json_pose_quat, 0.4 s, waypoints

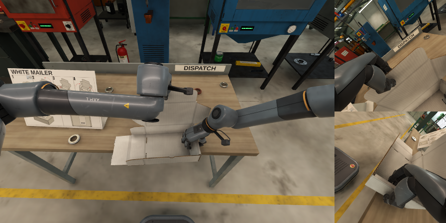R 447 -129 834, 1 -14 -99, 1 99 -14, 28, tips 17 27 123, 26 70 125, 6 72 124, -15 71 121. L 537 5 1074, 16 -2 -99, -98 7 -16, 1, tips 18 -37 122, 24 -55 124, 6 -53 123, -13 -51 120. Base. Head 0 50. Camera 127 -1 1463, 64 0 -77, 0 -100 0
{"right": {"position": [0.447, -0.129, 0.834], "rotation": [0.005, 0.007, 0.998, -0.068], "gripper": 0.028, "thumb": [0.017, 0.027, 0.123], "index": [0.026, 0.070, 0.125], "middle": [0.006, 0.072, 0.124], "ring": [-0.015, 0.071, 0.121]}, "left": {"position": [0.537, 0.005, 1.074], "rotation": [0.052, -0.679, 0.730, -0.062], "gripper": 0.001, "thumb": [0.018, -0.037, 0.122], "index": [0.024, -0.055, 0.124], "middle": [0.006, -0.053, 0.123], "ring": [-0.013, -0.051, 0.120]}, "base": [0.000, 0.000, 0.000], "head": [0.000, 0.872]}

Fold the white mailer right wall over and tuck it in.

{"right": {"position": [0.448, -0.129, 0.835], "rotation": [0.002, 0.006, 1.000, 0.001], "gripper": 0.011, "thumb": [0.017, 0.032, 0.122], "index": [0.026, 0.065, 0.124], "middle": [0.006, 0.068, 0.124], "ring": [-0.014, 0.071, 0.121]}, "left": {"position": [0.537, 0.020, 1.075], "rotation": [0.049, -0.673, 0.736, -0.059], "gripper": 0.019, "thumb": [0.017, -0.025, 0.123], "index": [0.025, -0.068, 0.124], "middle": [0.006, -0.067, 0.124], "ring": [-0.014, -0.068, 0.121]}}
